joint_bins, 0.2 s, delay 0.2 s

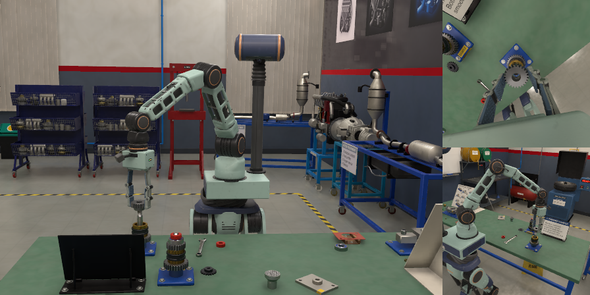R joints 31 30 -18 94 11 58 -22, 402 -360 182, 0 0 -100, -50 -87 0, 57. Torso joints 391. Base. Camera 1978 -226 628, -98 9 -16, 9 100 2

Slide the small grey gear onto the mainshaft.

128 130 128 129 129 125 128 89 128 128 128 128
